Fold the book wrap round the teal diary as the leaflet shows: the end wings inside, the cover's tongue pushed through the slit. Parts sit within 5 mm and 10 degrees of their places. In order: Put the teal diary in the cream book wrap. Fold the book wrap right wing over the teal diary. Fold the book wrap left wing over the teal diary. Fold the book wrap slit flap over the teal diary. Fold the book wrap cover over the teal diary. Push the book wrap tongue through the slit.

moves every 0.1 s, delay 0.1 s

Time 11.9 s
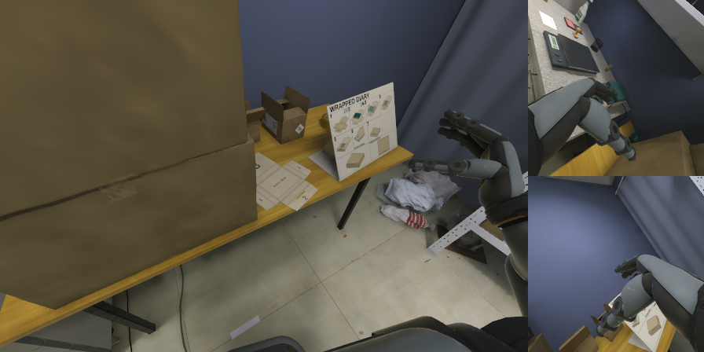C545 R569556335429509569561460568096t517487622i529606623m506607625r482607621e585603207 L318572249493518598597477511096t517513622i529394623m506393625r482393621e414619198 E482545

E338515
E350514
E367512
E389510
E416507
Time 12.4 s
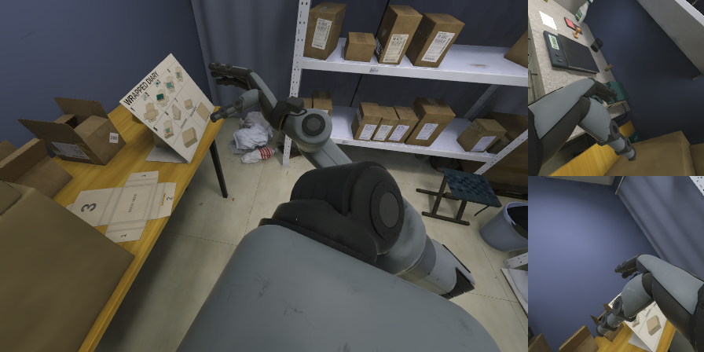C550 R465555353401509490487460591096t517487622i529606623m506607625r482607621e573601283 L369571105420518558554477581096t517513622i529394623m506393625r482393621e470618146 E432550

E445505
hold
hold
hold
hold
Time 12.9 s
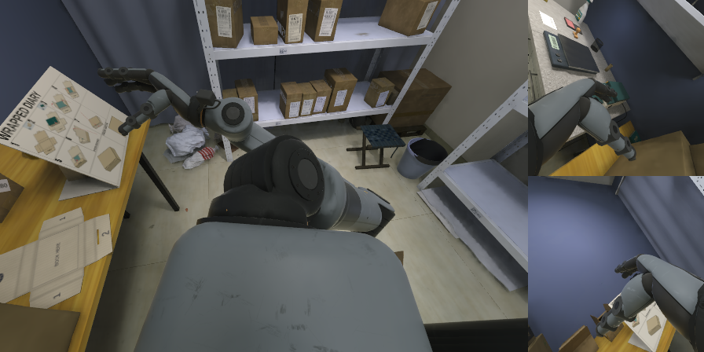C551 R430554337409509460460460582096t517487622i529606623m506607625r482607621e554601304 L414570072407518531526477594096t517513622i529394623m506393625r482393621e497618141 E414552

hold
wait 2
R499501504493500502500e495507496
R499502508485500505500e489514491
R498506515474500508500e484519486
R496512522463500510500
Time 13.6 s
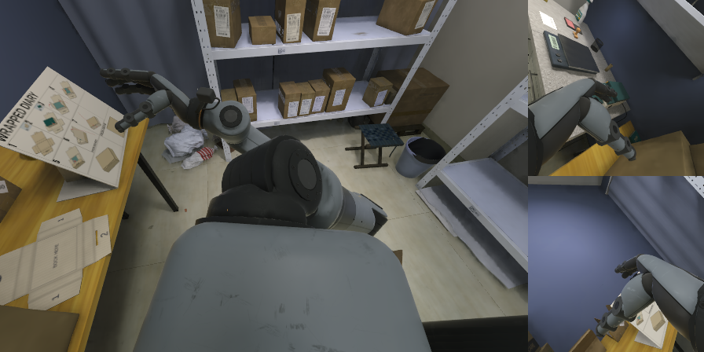C551 R429554339409497459462471588096t517487622i529606623m506607625r482607621e551604302 L415570072407518530526477594096t517513622i529394623m506393625r482393621e498617141 E414552

R495520527456501512500
R495530529452502512500
R494541527450504510500
R493551524449505508500
R493560519450505505500e512483519
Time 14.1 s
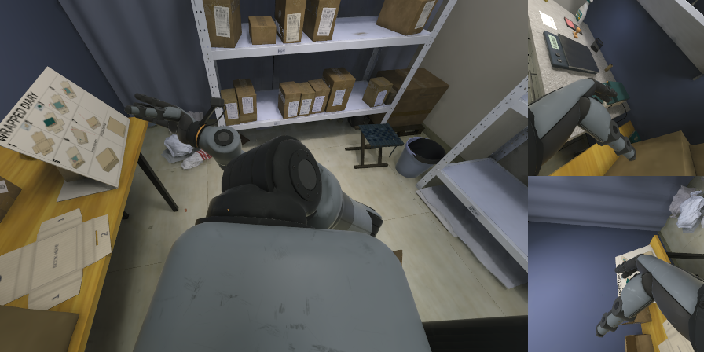C551 R426570355414451488464544582096t517487622i529606623m506607625r482607621e549607299 L415570072407518530526477594096t517513622i529394623m506393625r482393621e498617142 E414552

R493567513452505503500e507487518
R494570504455506501500e503491515
R495570496459507499500e500495512
R496570488462506497500e499498510
R498568482463506495500e497500509
